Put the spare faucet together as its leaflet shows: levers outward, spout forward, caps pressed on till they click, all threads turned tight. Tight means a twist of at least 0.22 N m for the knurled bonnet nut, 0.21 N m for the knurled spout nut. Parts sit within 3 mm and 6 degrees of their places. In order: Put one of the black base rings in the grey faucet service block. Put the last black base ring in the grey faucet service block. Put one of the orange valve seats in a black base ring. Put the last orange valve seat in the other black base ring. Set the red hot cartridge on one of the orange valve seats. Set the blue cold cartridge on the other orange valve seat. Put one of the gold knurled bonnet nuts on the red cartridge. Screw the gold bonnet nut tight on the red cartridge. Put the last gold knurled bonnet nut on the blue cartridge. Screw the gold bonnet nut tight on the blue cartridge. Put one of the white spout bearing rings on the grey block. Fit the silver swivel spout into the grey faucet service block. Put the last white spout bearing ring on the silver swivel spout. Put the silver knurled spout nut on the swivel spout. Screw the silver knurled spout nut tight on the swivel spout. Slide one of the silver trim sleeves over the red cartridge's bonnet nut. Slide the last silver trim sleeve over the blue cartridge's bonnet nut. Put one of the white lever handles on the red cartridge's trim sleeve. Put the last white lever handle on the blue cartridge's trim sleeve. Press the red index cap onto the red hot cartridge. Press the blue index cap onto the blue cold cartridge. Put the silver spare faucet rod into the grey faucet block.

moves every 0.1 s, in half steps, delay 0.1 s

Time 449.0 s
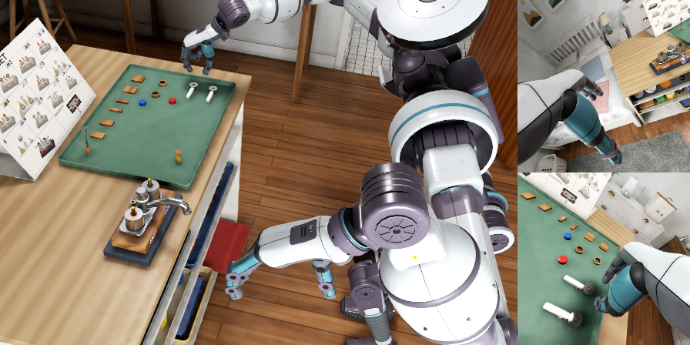C543 R462755643500600500402500521021t521529653i522588654m508554592e585700701 L520677369500600501600500495119t521514652i530370654m506370654e613712363

R494516494502500500500t500498500
R489524487
R485528479
R485530481
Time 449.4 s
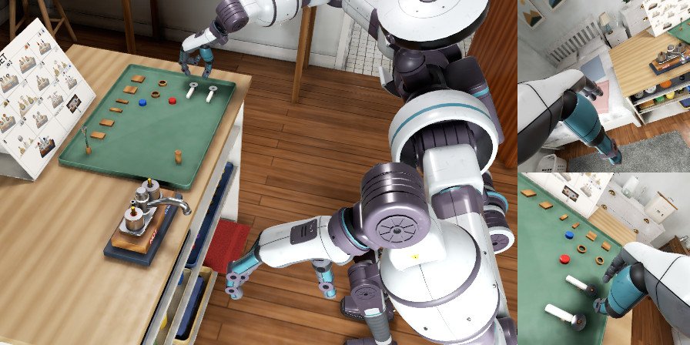C543 R460759641500600501402500521024t521527653i523589654m508554593e581701700 L520677369500600501600500495119t521514652i530370654m506370654e613712363

R491530487
R496528494
R498524498e496502498
R500520500e500498500
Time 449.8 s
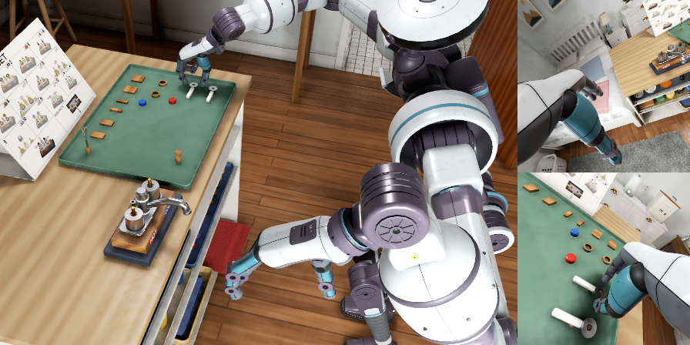C543 R458765639500600501402500521024t521527653i523589654m508554593e579703699 L520677369500600501600500495119t521514652i530370654m506370654e613712363

R500514500
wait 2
Rt500501500i499501500
Rt500504500i500497500
Rt500505500
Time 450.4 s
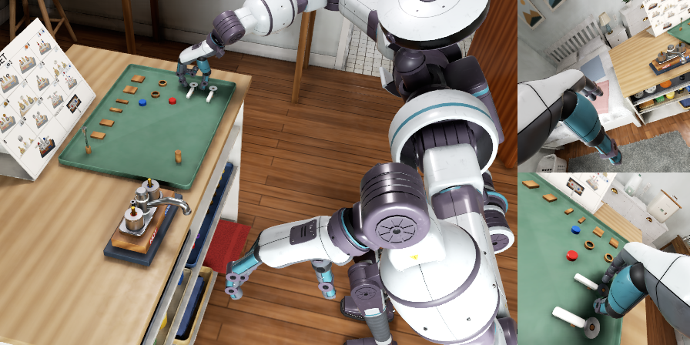C543 R458767639500600501402500521023t521528653i522589654m508554593e579703699 L520677369500600501600500495119t521514652i530370654m506370654e613712363

Ri500496500
Rt500504500i500496500
Rt500503500i500496500
Rt500503500
